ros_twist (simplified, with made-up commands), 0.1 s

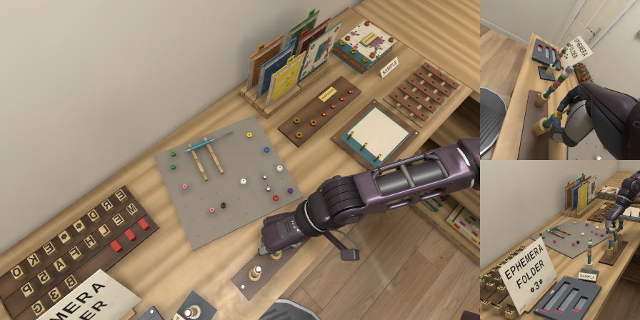R 335 -54 93, -8 4 -100, 15 99 3, 5, tips 15 24 91, 16 47 92, 6 37 58, -8 34 51, -18 33 46. Camera 269 70 737, 39 -18 -90, -37 -93 3

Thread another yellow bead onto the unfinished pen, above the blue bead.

twist: {linear: {x: 0.000, y: 0.000, z: 0.000}, angular: {x: 0.00, y: 0.00, z: 0.00}}
gripper: {position: 0.025}
thumb: {thumb_x: -0.018, thumb_y: -0.131, thumb_z: 0.073}
index: {index_x: -0.011, index_y: 0.171, index_z: 0.063}
middle: {middle_x: 0.000, middle_y: 0.000, middle_z: 0.012}
ring: {ring_x: 0.000, ring_y: 0.000, ring_z: 0.000}
little: {little_x: -0.001, little_y: -0.008, little_z: 0.010}
